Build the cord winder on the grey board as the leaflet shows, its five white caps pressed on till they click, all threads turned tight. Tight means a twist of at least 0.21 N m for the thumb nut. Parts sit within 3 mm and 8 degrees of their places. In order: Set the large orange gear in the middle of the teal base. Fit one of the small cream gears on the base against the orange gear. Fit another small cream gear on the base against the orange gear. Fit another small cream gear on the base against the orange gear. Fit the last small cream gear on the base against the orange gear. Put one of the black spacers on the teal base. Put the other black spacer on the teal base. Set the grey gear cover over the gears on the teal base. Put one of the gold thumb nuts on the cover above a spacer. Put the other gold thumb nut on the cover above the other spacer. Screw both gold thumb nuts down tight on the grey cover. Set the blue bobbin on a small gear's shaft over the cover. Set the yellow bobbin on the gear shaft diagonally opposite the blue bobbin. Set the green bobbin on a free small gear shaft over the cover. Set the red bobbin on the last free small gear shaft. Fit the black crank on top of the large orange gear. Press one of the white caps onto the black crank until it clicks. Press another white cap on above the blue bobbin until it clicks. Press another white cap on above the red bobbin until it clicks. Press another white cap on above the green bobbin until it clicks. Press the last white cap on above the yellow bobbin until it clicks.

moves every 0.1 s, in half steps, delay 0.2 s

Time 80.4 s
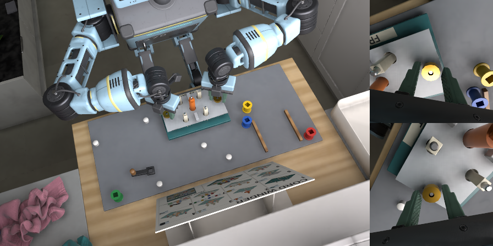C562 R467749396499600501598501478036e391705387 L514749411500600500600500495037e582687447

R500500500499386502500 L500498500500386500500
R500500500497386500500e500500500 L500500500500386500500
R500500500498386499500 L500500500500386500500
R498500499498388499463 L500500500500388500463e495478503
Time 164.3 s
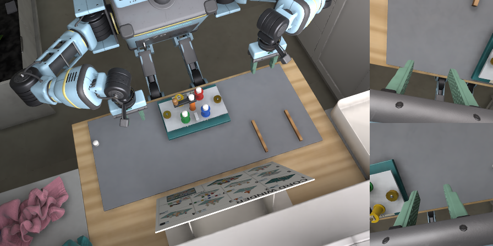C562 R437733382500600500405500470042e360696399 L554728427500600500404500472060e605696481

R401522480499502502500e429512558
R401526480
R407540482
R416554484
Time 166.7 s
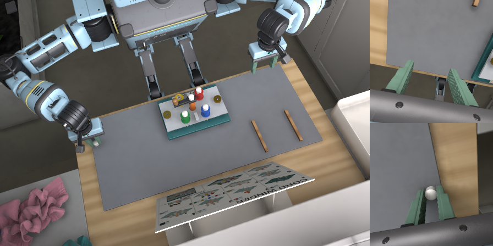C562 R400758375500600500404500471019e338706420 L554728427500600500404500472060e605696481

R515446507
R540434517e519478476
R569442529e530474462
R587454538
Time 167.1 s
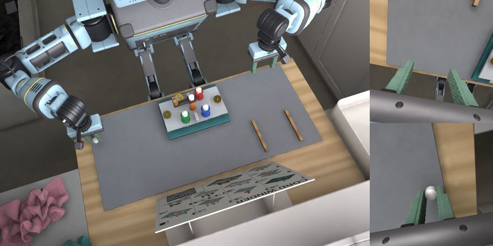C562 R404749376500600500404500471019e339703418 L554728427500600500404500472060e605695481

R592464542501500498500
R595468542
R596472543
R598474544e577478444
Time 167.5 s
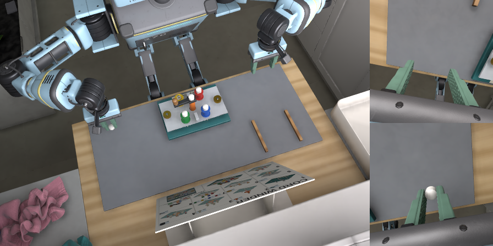C562 R423741385500600499404500471019e350699406 L554728427500600500404500472060e605695481

R598472544501500498500e581472449
R596472543e587470454
R596472543e593470459
R595474544e594470468
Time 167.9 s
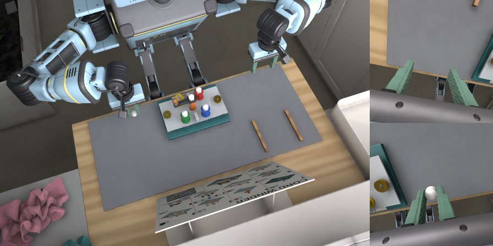C562 R445734394500600500404500471019e369694395 L554728427500600500404500472060e605696481

R598474544501500498500
R596482543
R595490544
R580514538
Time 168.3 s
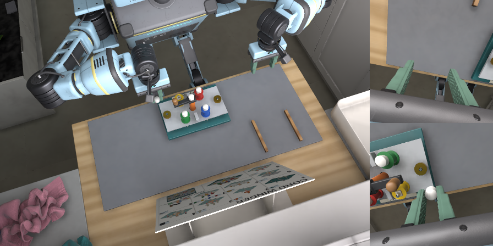C562 R465729404499600500404499471019e391688389 L554728427500600500404500472060e605695481

R556540526
R528540512e527514495
R510522503e506502499
R500508500e496502499
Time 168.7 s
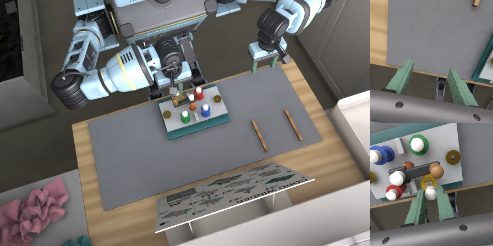C562 R478735410500600500404499471019e405689387 L555728427500600500404500472060e605696481

hold
hold
hold
R500502500
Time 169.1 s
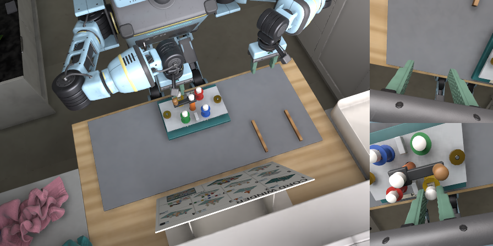C562 R478736410500600500404500471019e404689387 L554728427500600500404500472060e605696481

R500506500
R500508500
R500510500
R500512500
R500512500
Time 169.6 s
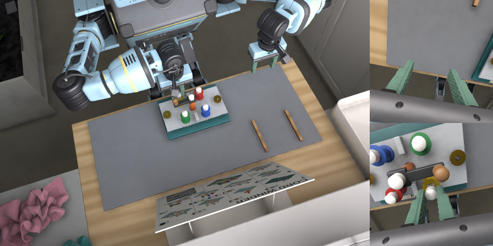C562 R478738410500600500404500471019e405690387 L554728427500600500404500472060e605696481

R500508500
hold
hold
R500502500
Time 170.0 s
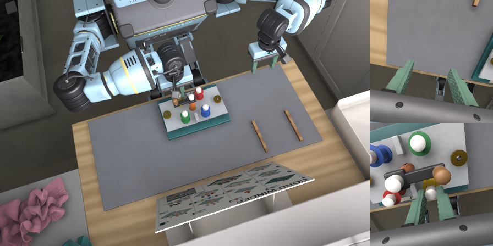C562 R478739410500600500404500471019e405691387 L554728427500600500404500472060e605696481

R500506500
R500512500
R500514500
hold
hold
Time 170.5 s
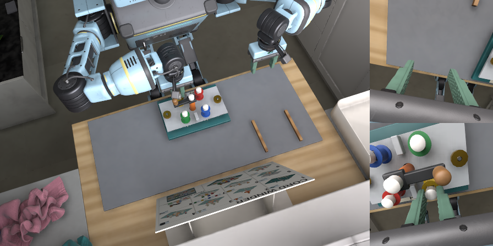C562 R478740410500600499404500471019e404691387 L554728428500600500404500472060e605696481

R501500498500500500500
hold
hold
hold
R500500500
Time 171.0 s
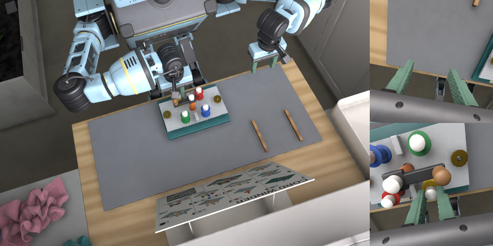C562 R478740410500600499404500471019e404692387 L554728428500600500404500472060e605696481

hold
hold
hold
R500500500500500500511
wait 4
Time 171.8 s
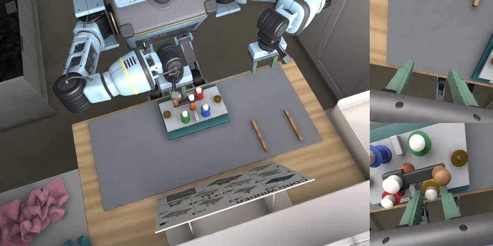C562 R478740410501600499404500471030e404692387 L554728427500600500404500472060e605696481

R500486500
R496462502502500501540
R489436507502500501540
R482420516500500500540
R474414523500500500540
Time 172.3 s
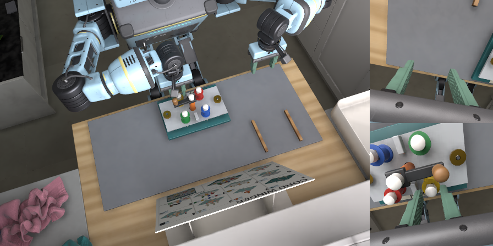C562 R477735410500600500404500471041e404688387 L554728427500600500404500472060e605696481

R473412525500500500540
R475422521500500500533e485452516
R480440515
R488466509
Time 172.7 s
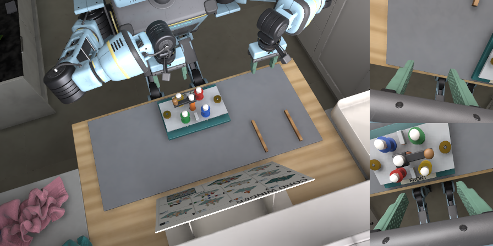C562 R472716415501600500404500471099e400678390 L554728427500600500404500472060e605696481

R496486505
hold
hold
hold
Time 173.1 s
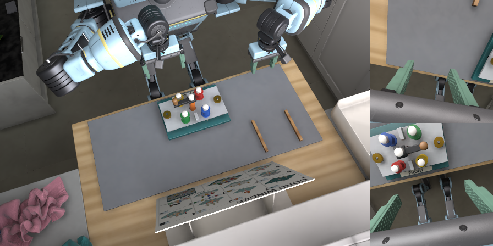C562 R470710417500600500404500471110e399675391 L554728427500600500404500472060e605696481

hold
hold
hold
hold
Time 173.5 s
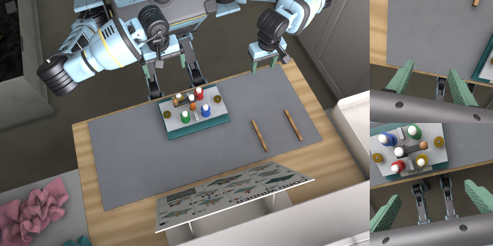C562 R470710417500600500404500471110e400675391 L554728427500600500404500472060e605696481

hold
hold
hold
hold
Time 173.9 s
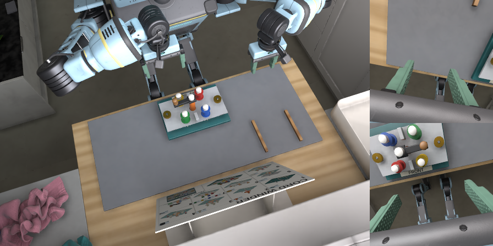C562 R470710417500600500404500471110e400675391 L554728427500600500404500472060e605696481

done
